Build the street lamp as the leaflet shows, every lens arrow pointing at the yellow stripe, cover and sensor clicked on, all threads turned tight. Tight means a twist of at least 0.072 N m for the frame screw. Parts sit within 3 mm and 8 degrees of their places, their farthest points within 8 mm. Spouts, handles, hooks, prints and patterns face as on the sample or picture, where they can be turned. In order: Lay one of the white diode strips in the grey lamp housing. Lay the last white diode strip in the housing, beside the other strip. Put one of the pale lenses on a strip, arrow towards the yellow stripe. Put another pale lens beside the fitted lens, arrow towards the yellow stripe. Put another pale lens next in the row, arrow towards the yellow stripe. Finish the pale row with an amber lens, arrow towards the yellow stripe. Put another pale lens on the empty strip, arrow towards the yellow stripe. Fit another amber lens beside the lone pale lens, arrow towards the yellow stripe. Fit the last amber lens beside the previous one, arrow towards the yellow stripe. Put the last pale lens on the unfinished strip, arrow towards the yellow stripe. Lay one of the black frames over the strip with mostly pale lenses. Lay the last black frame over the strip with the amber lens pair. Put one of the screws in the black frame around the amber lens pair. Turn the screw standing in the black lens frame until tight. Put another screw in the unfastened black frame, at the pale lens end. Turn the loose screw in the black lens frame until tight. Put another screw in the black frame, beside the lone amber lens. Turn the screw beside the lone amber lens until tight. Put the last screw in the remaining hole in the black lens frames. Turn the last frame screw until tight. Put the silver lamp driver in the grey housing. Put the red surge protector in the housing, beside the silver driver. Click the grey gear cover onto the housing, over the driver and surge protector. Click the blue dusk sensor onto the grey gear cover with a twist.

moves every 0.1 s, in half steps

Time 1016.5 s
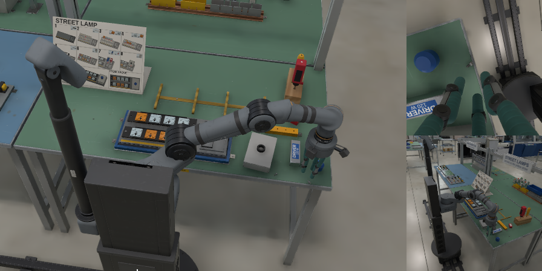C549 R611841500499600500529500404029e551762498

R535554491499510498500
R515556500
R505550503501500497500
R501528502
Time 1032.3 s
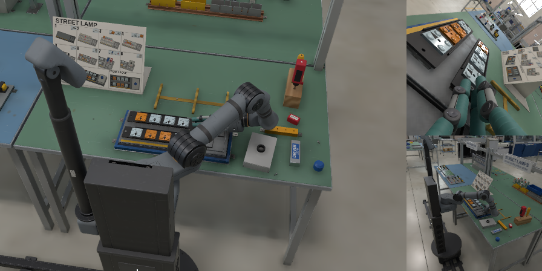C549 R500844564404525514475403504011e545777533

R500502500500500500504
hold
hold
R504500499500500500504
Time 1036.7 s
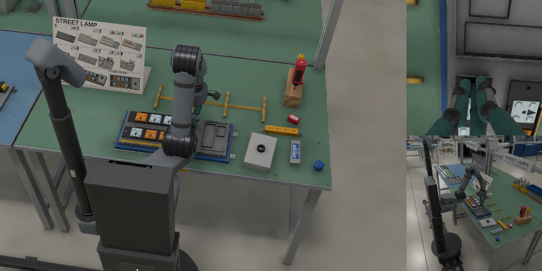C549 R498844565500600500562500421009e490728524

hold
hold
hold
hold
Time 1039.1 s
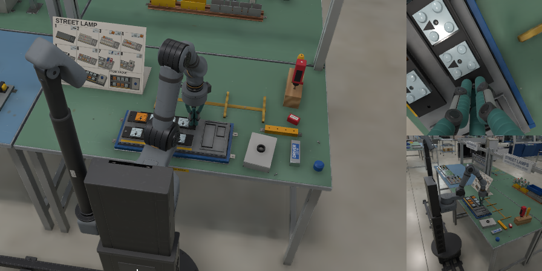C549 R498844565500600500501500600008e481727528

R498500501500610500500
R498500501500610500500
R498500501499612498500
R498500501499612498500
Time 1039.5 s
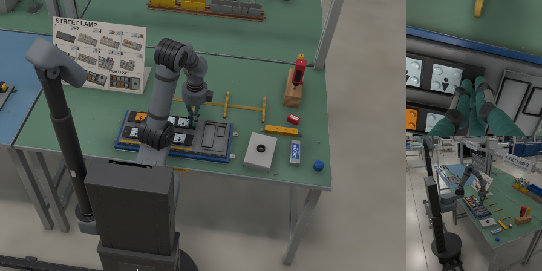C549 R498844565500600500568500573008e478728529

R498500501502612499500
R498500501502612499500
R498500501500604500510
R498500501498564501504
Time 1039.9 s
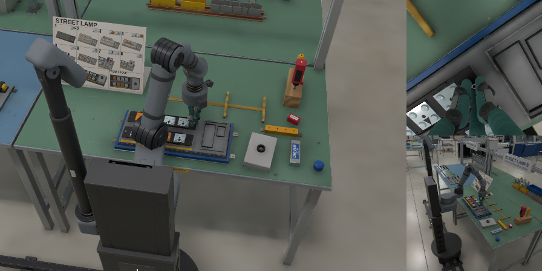C549 R498844565500600500600500494010e475728530

R498500501500522500500
R500500500
R500500500500492500500
R500500500500452500500
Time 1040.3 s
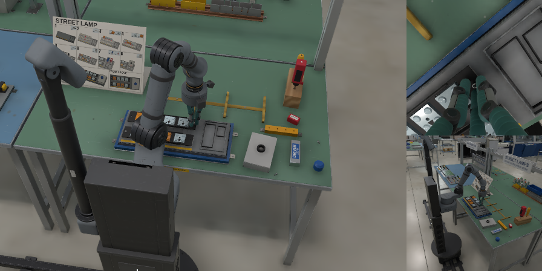C549 R498844565500600500600500497012e475728530

R500500500500408500500
R500500500500386500500
R500500500498382501500
R500500500498384501500
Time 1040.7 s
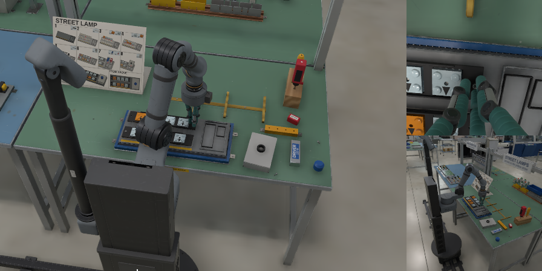C549 R498844565501600500569500572012e477728530

R502500499501384502500
R502500499501384502500
R499500498501384502500
R500500500500382500500
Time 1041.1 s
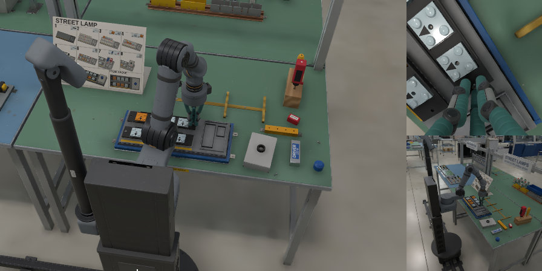C549 R498844565501600500489500599012e479727528

R500500500500384500500
R500500500499384503500
R502500499499384503500
R503500501501384502500
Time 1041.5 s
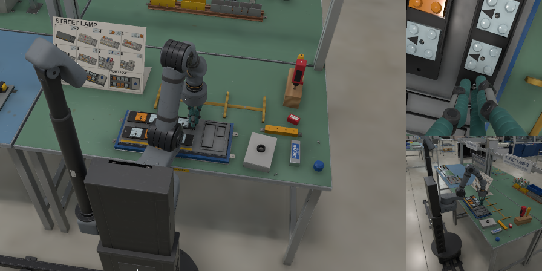C549 R498844565501600500416501555012e482727527

R500500500500384500500
R500500500498382501500
R500500500498382501500
R500500500499384503500
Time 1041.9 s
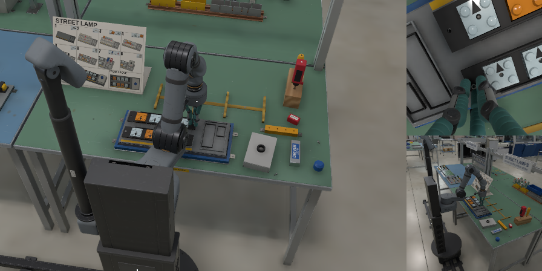C549 R498844565501600500405501470012e485727526

R500500500499384503500
R500500500501384502500
R500500500501384502500
R502500499498384501500
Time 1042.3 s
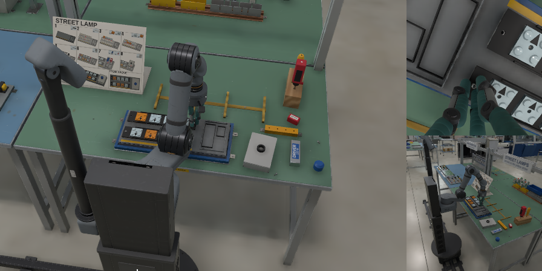C549 R498844565501600500462501408012e488728525

R500500500498384501500
R500500500501384502500
R500500500501384502500
R502500499500384500500
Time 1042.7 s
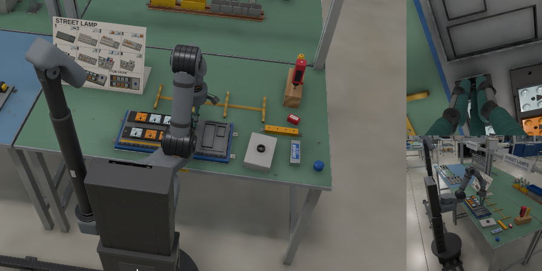C549 R498844565501600500546500411012e490728524

R501500502500392500500
R500500500500432500500
R500500500500476500500
hold
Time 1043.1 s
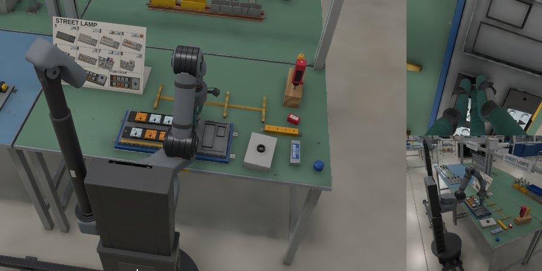C549 R498844565501600501578500438012e491729523

hold
R500500500498500501488
hold
hold
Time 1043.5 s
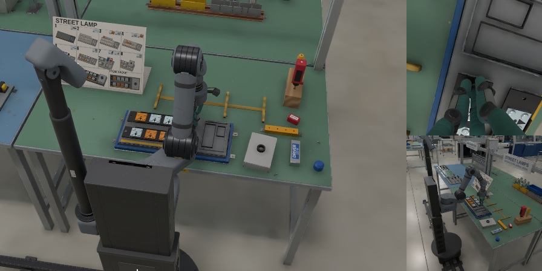C549 R498844565501600500578499438009e491729524

hold
hold
hold
R500500500502508499500
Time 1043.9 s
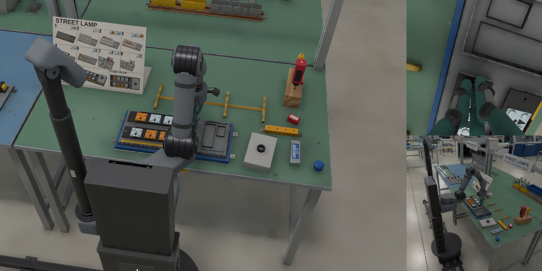C549 R498844565501600500578499437008e491729524

R500500500502548499500
R500500500500592500500
R500500500500612500500
R500500500500616500500
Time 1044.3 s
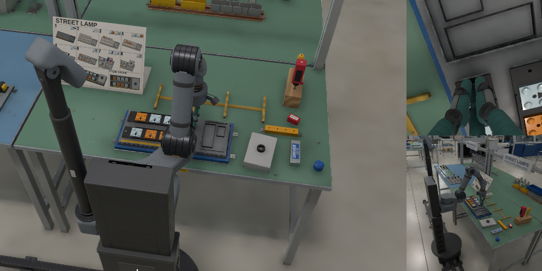C549 R498844565500600500521500402008e490728524

R500500500500616500500
R500500500499614498500
R500500500499614498500
R500500500502616499500
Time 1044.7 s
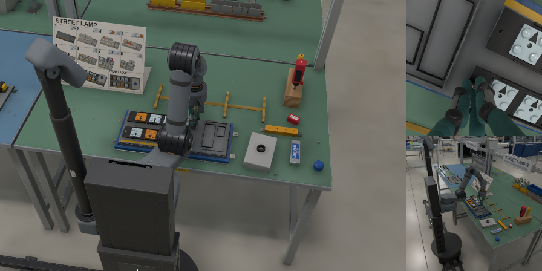C549 R498844565500600500440500420008e488728525

R500500500502616499500
R500500500500616500500
R500500500500616500500
R500500500499616498500
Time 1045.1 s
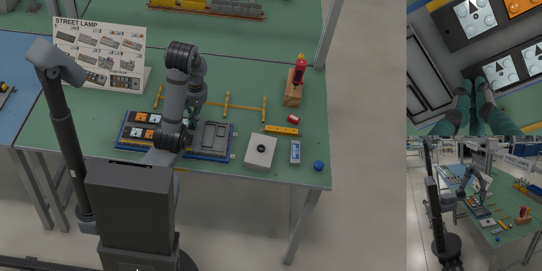C549 R498844565500600500401500484008e486727526

R500500500499616498500
R500500500500614500500
R498500501502614499500
R498500501501616497500
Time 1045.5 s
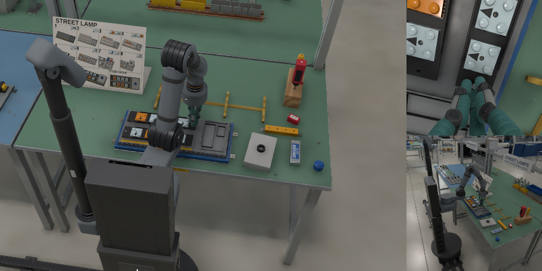C549 R498844565501600500432500573008e483727527

R498500501499616498500
R498500501500616500500
R498500501502614499500
R498500501502614499500
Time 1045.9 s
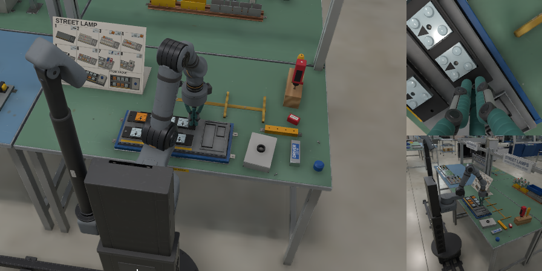C549 R498844565501600500512500599008e480727529

R498500501500616500500
R498500501500616500500
R498500501500616500500
R498500501499616498500
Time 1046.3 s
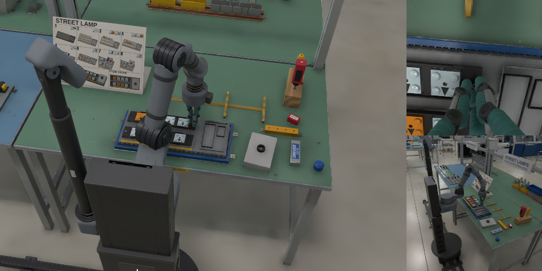C549 R498844565500600500584500555008e477728530

R498500501499614498500
R498500501500606500510
R498500501500568500504
R498500501500516500500
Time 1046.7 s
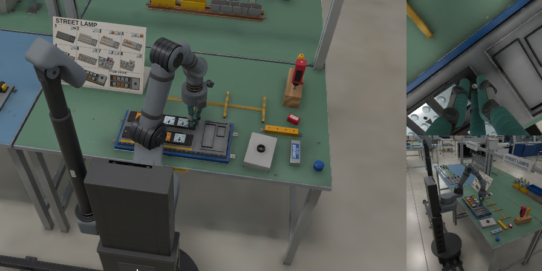C549 R498844565500600500600500496012e474729530

R500500500500454500500
R500500500500406500500e515494495
R500500500500388500500
R502500499501384502500
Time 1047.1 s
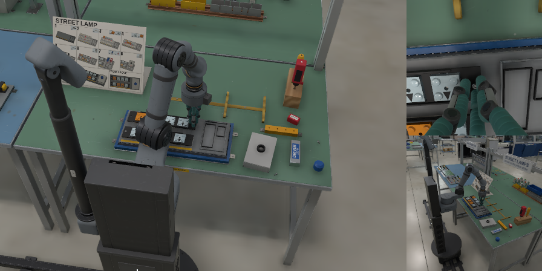C549 R498844565501600500581499559012e477728530

R500500500501384502500
R500500500500384500500
R500500500498384501500
R500500500499384503500
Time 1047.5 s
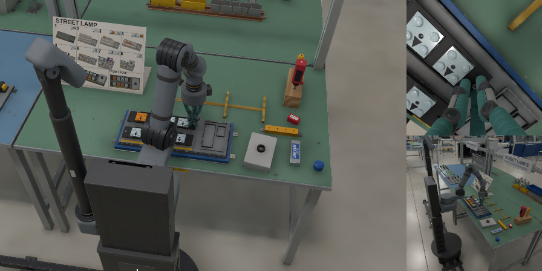C549 R498844565501600500506500600012e479727529

R502500499501384502500
R502500499501384502500
R500500500499384503500
R500500500498384501500
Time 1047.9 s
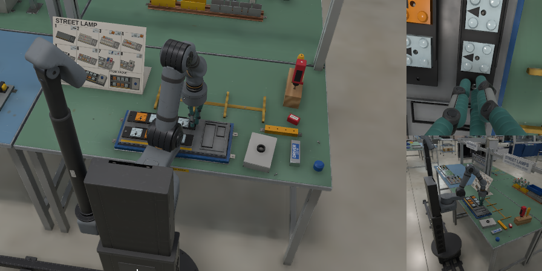C549 R498844565501600500427501569012e482727528

R500500500500384500500
R500500500501384502500
R502500499499384503500
R502500499499384503500
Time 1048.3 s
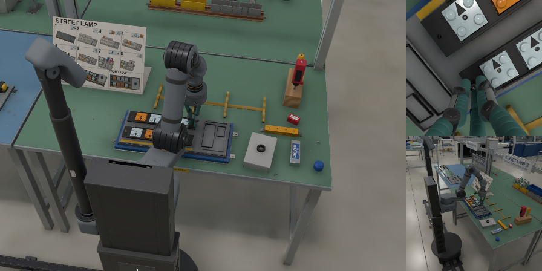C549 R498844565501600500401501488012e485727527

R500500500501384502500
R500500500500384500500
R500500500498384501500
R501500502498384501500
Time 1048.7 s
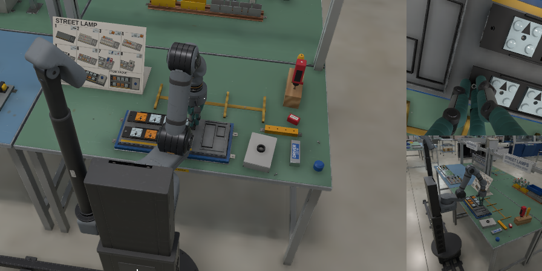C549 R498844565501600500446500416012e488728525

R500500500499384503500
R500500500501384502500
R500500500501384502500
R500500500500384500500
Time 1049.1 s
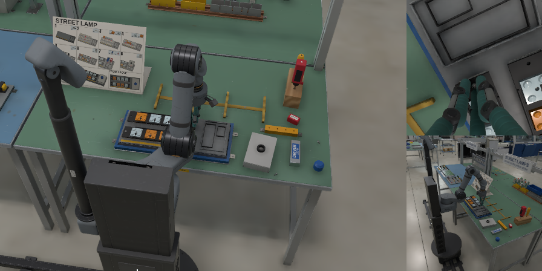C549 R498844565500600500529500404012e490728524

R500500500500384500500
R500500500498392501500
R502500499498432501500
hold
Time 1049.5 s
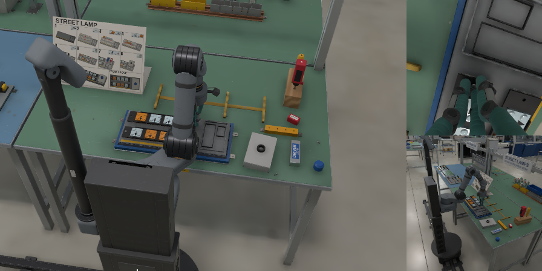C549 R498845565501600500580499440012e491729524

hold
hold
R500500500500500500488
hold
hold
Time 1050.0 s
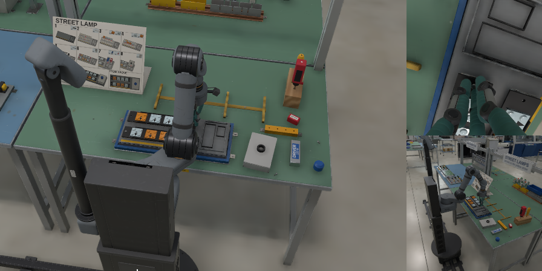C549 R498844565501600500580499440009e491729524

R500500500
hold
hold
R500500500500526500500
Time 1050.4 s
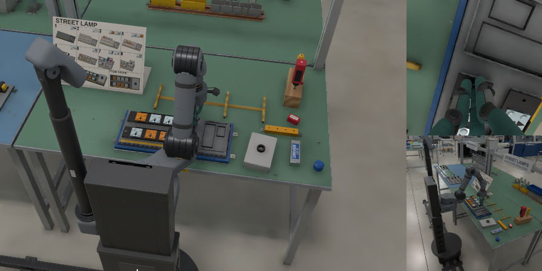C549 R498845565501600500580499440008e491729524

R500500500502572499500
R500500500502604499500
R500500500500614500500
R500500500500616500500
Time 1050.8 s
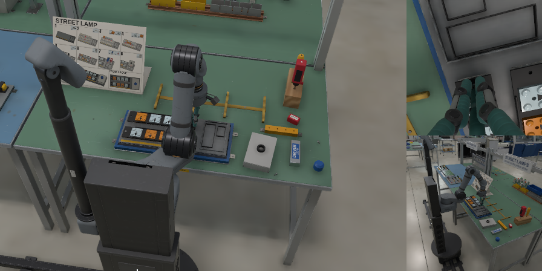C549 R498845565501600500525500403008e490728524

R500500500500616500500
R500500500500616500500
R500500500499616498500
R500500500499614498500
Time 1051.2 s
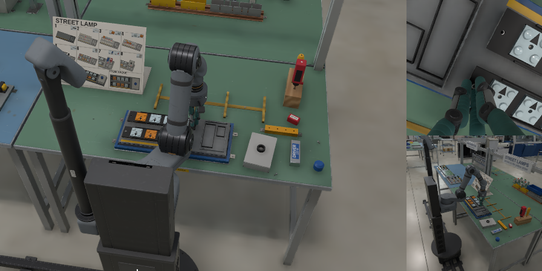C549 R498845565501600500442500419008e488728525

R500500500502616499500
R500500500502616499500
R500500500500614500500
R500500500500616500500
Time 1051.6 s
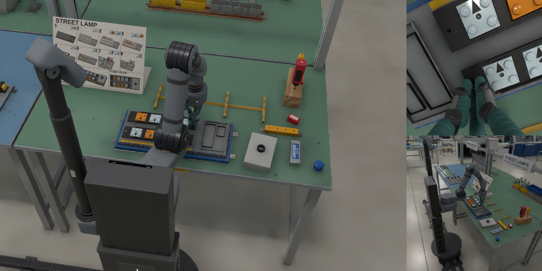C549 R498845565500600500400500492008e486727526

R500500500501616497500
R498500501501614497500
R498500501500616500500
R498500501500616500500
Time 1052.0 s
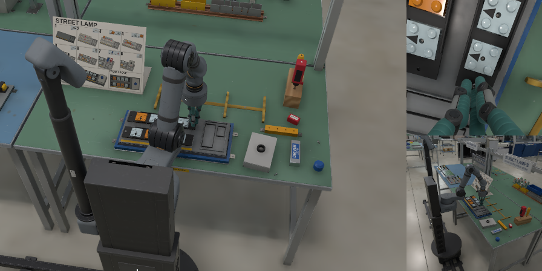C549 R498845565501600500430500571008e483727528

R498500501500616500500
R498500501502616499500
R498500501501616497500
R498500501499614498500
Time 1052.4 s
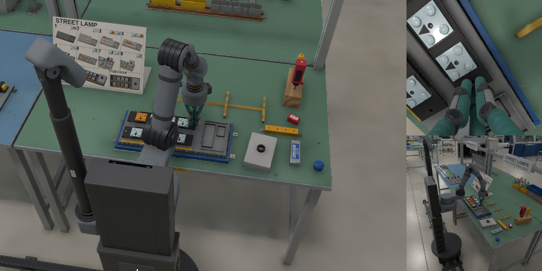C549 R498845565501600500509500600008e480727529

R498500501500614500500
R498500501502616499500
R498500501502616499500
R498500501500616500500
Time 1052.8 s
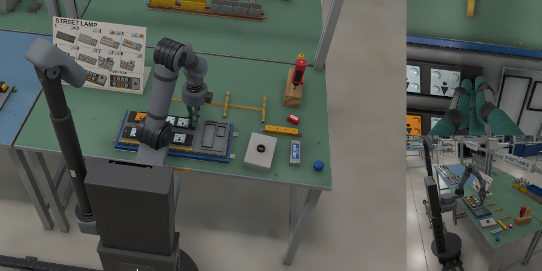C549 R498845565501600501582499557008e477728530

R498500501500616500500
R498500501500588500510
R498500501500542500504
hold
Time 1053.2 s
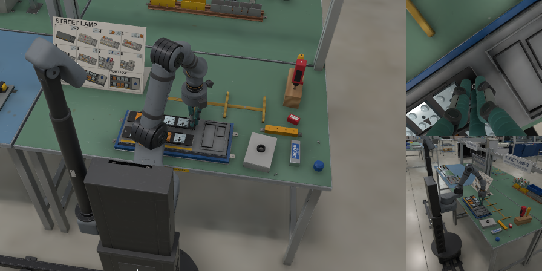C549 R498845565500600500600500499013e475728530

R500500500
R500500500500474500500
R500500500500428500500
R500500500500394500500
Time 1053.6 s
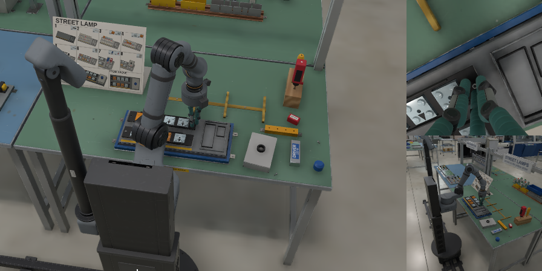C549 R498845565501600500597499523012e475728530

R500500500500384500500
R500500500498384501500
R500500500498386501500
R500500500501384502500e523496493
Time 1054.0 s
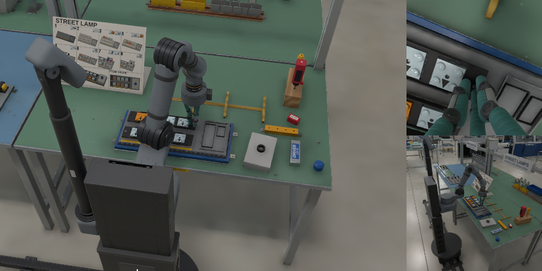C549 R498845565501600500546500589012e478728530

R502500499501384502500
R502500499501384502500
R500500500499386503500
R500500500499386503500
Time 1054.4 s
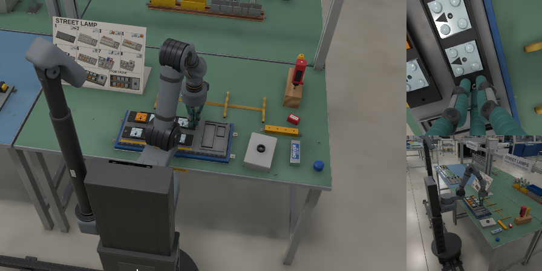C549 R498845565501600500461500592012e482727528

R502500499501384502500
R500500500501384502500
R500500500500386500500
R500500500498386501500
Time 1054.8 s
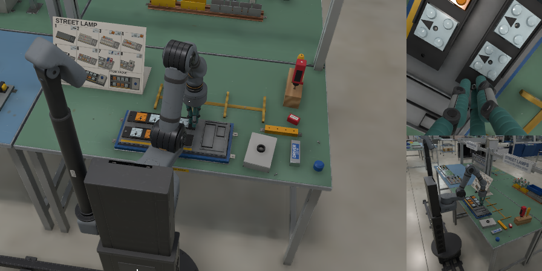C549 R498845565501600501405501530012e484727527

R500500500498384501500
R500500500499384503500
R502500499501384502500
R502500499501386502500
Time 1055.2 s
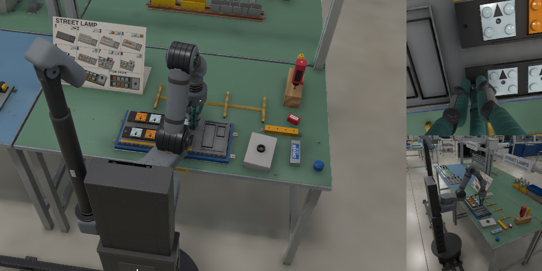C549 R498845565501600500416501446012e487727526

R500500500500386500500
R501500502498384501500
R501500502498384501500
R500498500501384502500
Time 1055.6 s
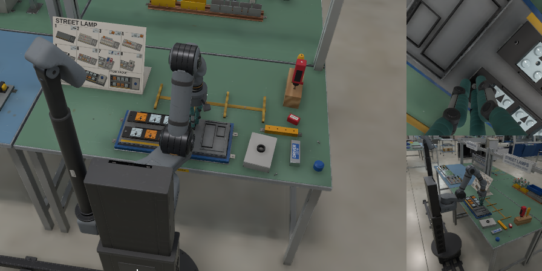C549 R498845565501600500487500401012e489728525

R499498498501384502500
R500500500498384501500
R500502500498384501500
R501500502500410500500
